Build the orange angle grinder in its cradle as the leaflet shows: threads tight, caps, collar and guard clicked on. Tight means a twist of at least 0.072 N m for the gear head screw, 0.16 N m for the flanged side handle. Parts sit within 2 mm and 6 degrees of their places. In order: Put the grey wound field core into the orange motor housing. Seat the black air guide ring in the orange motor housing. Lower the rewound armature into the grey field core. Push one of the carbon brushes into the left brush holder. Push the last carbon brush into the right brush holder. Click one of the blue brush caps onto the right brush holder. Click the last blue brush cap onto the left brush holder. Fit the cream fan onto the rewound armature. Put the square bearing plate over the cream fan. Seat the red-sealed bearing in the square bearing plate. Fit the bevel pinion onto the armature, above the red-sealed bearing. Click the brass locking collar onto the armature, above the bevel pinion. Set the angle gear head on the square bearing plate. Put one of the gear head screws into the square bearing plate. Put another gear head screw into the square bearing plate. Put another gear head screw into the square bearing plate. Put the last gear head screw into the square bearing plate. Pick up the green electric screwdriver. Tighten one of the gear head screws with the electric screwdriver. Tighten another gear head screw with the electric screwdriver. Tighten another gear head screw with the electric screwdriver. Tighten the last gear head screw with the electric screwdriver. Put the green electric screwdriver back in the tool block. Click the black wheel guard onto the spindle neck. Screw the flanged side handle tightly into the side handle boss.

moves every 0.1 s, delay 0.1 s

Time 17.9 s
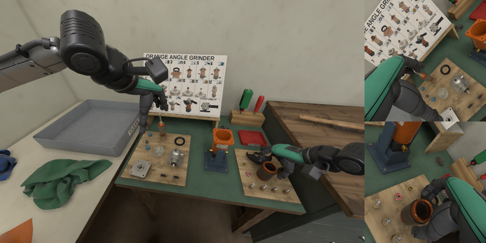C540 R581608313499600501462499593064t515507624i524586625m506586625r490540566l479539560e624529219 L475555321500600500461500408096t515512623i521394624m504394625r487393622l472396602e387529273 E500531

Rt500503500i500497500m500497500
Rt500508500i500491500m500492500
Rt500512500i500488500m500488500
Rt500511500i500488500m500488500
Rt500509500i500495500m500495500
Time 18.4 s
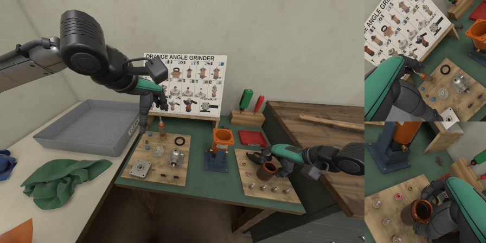C540 R581608313499600501462499593043t515517625i524575625m506576626r490540566l479539560e624529219 L475555321500600500461500408096t515512623i521394624m504394625r487393622l472396602e387529273 E500531

R500500499t500499500i499500500m500499500
Rt501512498i499494499m500493498r500500499l500500498
Rt502526493i498486497m500485495r500500497l500500497
Rt503535489i498481495m500481493
Rt503533489r500500497l501500497
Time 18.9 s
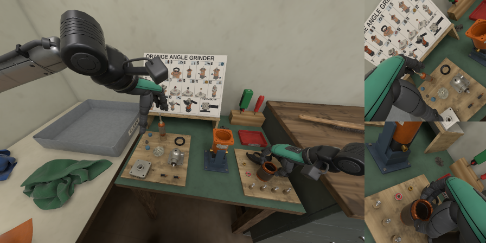C540 R581608313499600501462499593040t515520624i524574625m506576625r490540564l479539558e624529219 L475555321500600500461500408096t515512623i521394624m504394625r487393622l472396602e387529273 E500531

Rt503535488i498480495m500479493r500500497
Rt503534489r500500497l501501498
Rt503532490i498481496m500480494r500500497l500500498
R500498500t502528492i498484497m500483495r500500497l500500498
R500490500t502525493i498486497m500485496l500500498
R499479500t502522494i498487497m500486496r499501498l500501498
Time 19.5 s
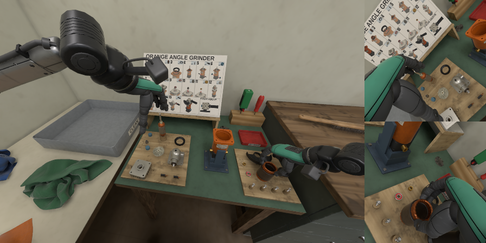C540 R581608313499600501462499593039t515520624i525573626m506575626r491540559l479539554e624529219 L475555321500600500461500408096t515512623i521394624m504394625r487393622l472396602e387529273 E500531

R496467502t502520495i498489497m500488496
R493458503501499499500t501519496i498490498l500501499e499499493
R486450506500498499500t501519496m500489497r500501499l500501499
R479446509500498500500t501521495i498489498m500488497
R470446513500498501500t502523495r500502499l500501499
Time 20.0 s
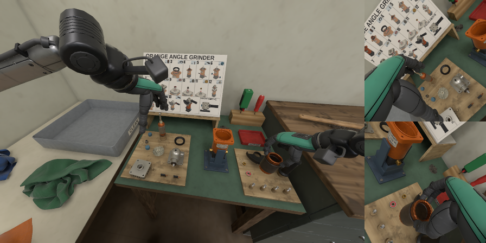C540 R578591314500600501461499592040t515518624i524573625m506574626r490541557l478541552e623528217 L475554321500600500461500408096t515512623i521394624m504394625r487393622l472396602e387529273 E500531

R462448516500498500500t502525494i498488497m500487496
R456453519500497500500
R451459521
R449467522500498500500e485519566
R450474521500498500500e479512562
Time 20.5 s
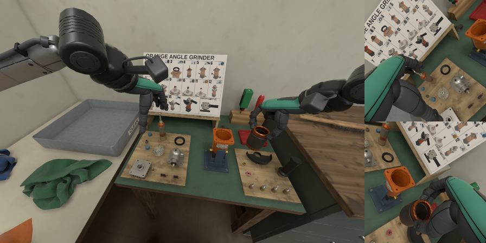C540 R557565323500600501457499590040t515519624i524573625m506574626r490543556l478542551e622537239 L475554321500600500461500408096t515512623i521394624m504394625r487393622l472396602e387529273 E500531

R455486518500498500500e478508551
R462496515
R476506509501499500500
R489509505
R497507501
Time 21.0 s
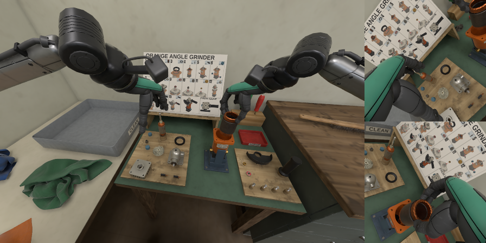C540 R536560332500600501455500589040t515519624i524573625m506574626r490543556l478542551e612541263 L475554321500600500461500408096t515512623i521394624m504394625r487393622l472396602e387529273 E500531

R499501499
hold
hold
hold
hold
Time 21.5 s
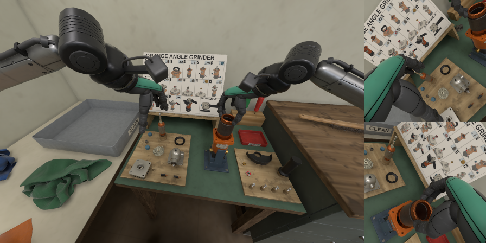C540 R534563332500600501455499589040t515519624i524573625m506574626r490543556l478542551e612542263 L475554321500600500461500408096t515512623i521394624m504394625r487393622l472396602e387529273 E500531

hold
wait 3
R500497499501500499500
hold
R500498498501500499500
R500500499501500499500
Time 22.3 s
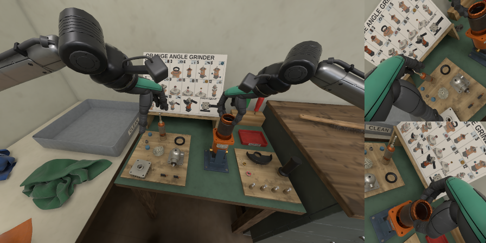C540 R535562332501600502455498589040t515519624i524573625m506574626r490543556l478542551e612542263 L475554321500600500461500408096t515512623i521394624m504394625r487393622l472396602e387529273 E500531

R500502499501500499500
R500503499
R500503499
R500503499
R500503499
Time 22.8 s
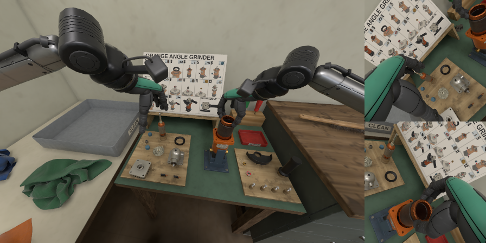C540 R535564332502600503455498589040t515519624i524573625m506574626r490543556l478542551e612543263 L475554321500600500461500408096t515512623i521394624m504394625r487393622l472396602e387529273 E500531

R500504500
R500504500
R500503500
R499503499
R499503499
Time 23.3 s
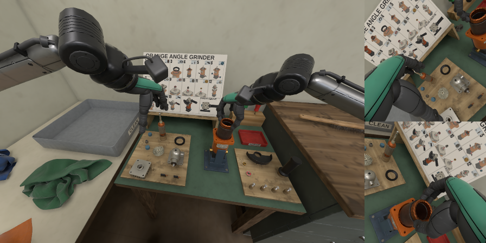C540 R535568332502600503455498589040t515519624i524573625m506574626r490543556l478542551e612544262 L475554321500600500461500408096t515512623i521394624m504394625r487393622l472396602e387529273 E500531

R500503499
R500503499
R500504499
R500504500
R500503500
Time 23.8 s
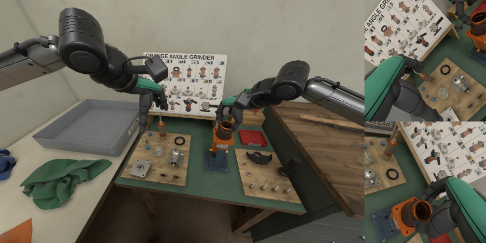C540 R535571332502600503455498589040t515519624i524573625m506574626r490543556l478542551e613545261 L475554321500600500461500408096t515512623i521394624m504394625r487393622l472396602e387529273 E500531

R500503499
R500504499m499486495
R500504499
R500503500
R499503500
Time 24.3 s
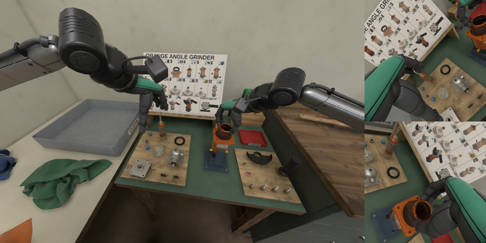C540 R535574332502600503455498589040t516518624i524573625m505574626r490543556l478542551e613546261 L475554321500600500461500408096t515512623i521394624m504394625r487393622l472396602e387529273 E500531

R499503499t501526493
R500503499
R500503499
R500503499
R500504499
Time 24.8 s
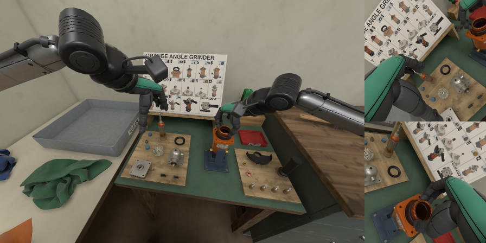C540 R535577332502600503455498589040t516519624i524573625m505574626r490543556l478542551e613547260 L475554321500600500461500408096t515512623i521394624m504394625r487393622l472396602e387529273 E500531

R500503500
R500502500
R500502499
R500501499
R500500499t500525494
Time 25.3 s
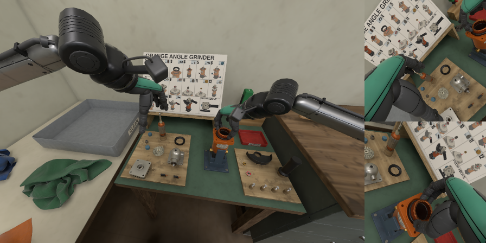C540 R535580332502600503455498589040t516519624i524573625m505574626r490543556l478542551e613547260 L475554321500600500461500408096t515512623i521394624m504394625r487393622l472396602e387529273 E500531

hold
hold
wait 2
Li501500500r500508501l500501501
Li502500500m501500500r500538496l502520507
Lm502500500r502562471l505552498
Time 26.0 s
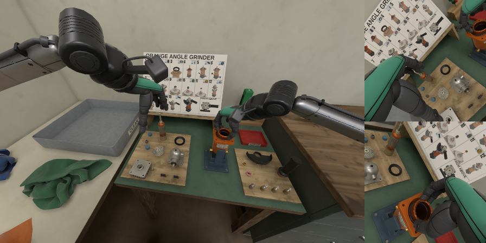C540 R535580332502600503455498589040t515519624i524573625m505574626r490543556l478542551e613548259 L475554321500600500461500408096t515512623i522395624m504394625r487399622l472397603e387529273 E500531

Li502500500r502552451l507562471
Lr503524452l505539452
Ll502512465
Ll500499484
hold
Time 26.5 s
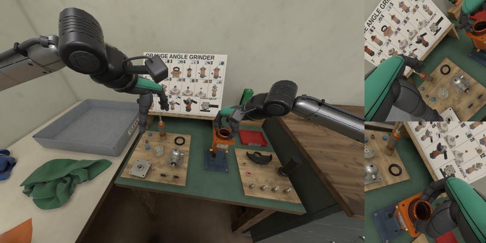C540 R535580332502600503455498589040t515519624i524573625m505574626r490543556l478542551e613548259 L475554321500600500461500408096t515512623i524395624m506394625r490460567l479462564e387529273 E500531

R500499500t500512498i500494499m501493498 Ll500499497
Rt500501500i500499500m500499500
Rt500499500i500501500m500501500
Rt500499500i499502500m499502500
Rt500497500i500505500m500504500r500499502l500499501
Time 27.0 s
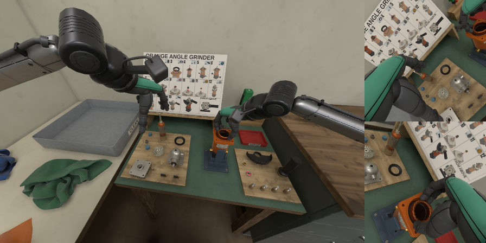C540 R535580333502600503455498589041t515517625i524573625m505574626r490543556l478542551e613548260 L475554321500600500461500408096t515512623i524395624m506394625r490460567l478461560e387529273 E500531

Rt500492500i500510500m501509500r500499504l500498504
Rt500492500i500509500r500499503l501497504
Rt500495500r500499506l501499505
hold
Rr500499505l500500503
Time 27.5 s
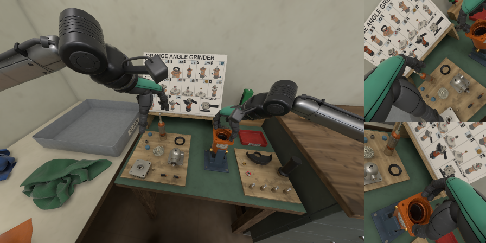C540 R535580333502600503455498589059t515509625i524583625m506584626r490541561l479539555e613548260 L475554321500600500461500408096t515512623i524395624m506394625r490460567l478461560e387529273 E500531

Rr500500502 L502504505500501500500
Rr500500502l500500502 L506511514500502500500
R503495498500501500500 L511522524500504500500t500495501i500509501m500506500
R509487495500502500500 L514534531500505500500t500489501i500514501m500511500
R522484488499505500500 L515543534500506500500t500489501i500512500m500512500
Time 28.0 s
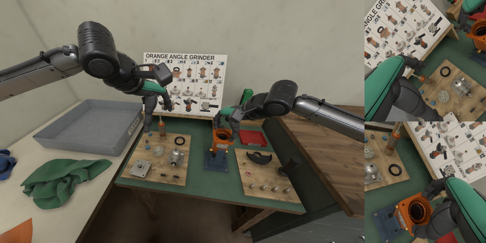C540 R535579332502600503455498589060t515509625i524584625m506584626r490540566l478539559e614547259 L477559326500600500458500409096t515511623i524398625m506395625r490460567l478461560e390532276 E500531

R537486480499509501500 L516549535500506500500t500494500i500504500m500505500e516519513
R548491474500512501500 L516552535501506499500t500495500i500502500m500505500e517519512
R554496471500513501500 L516553535501507499500t500496500i500503500m500502500r500500499
R556501470499513500500 L515555534501507500500t500488501i499507500m500506500r500500497l501500498
R557503470498513500500 L514556533501507500500t500498500i500501500m500501500r499500500l501500500
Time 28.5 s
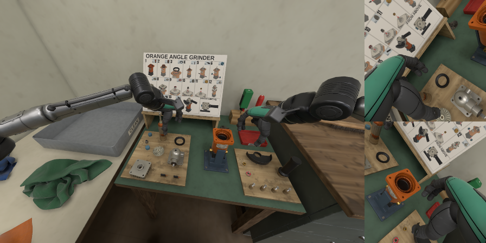C540 R555574322501600503471497596060t515509625i524584625m506584626r490540566l478539559e623537237 L485585345500600499448499415074t515498624i524410625m506408625r490460566l478461560e399542283 E500531

R554503472498513501500e497471436 L513553530501506499500t500501500i500497500m500501500r500500501
R548503474499512501500e491478446 L511548525501505499500i500496500
R538503479499509500500 L507539517502504499500
R528503485499506500500 L504530509
R517501491499504500500 L501518504
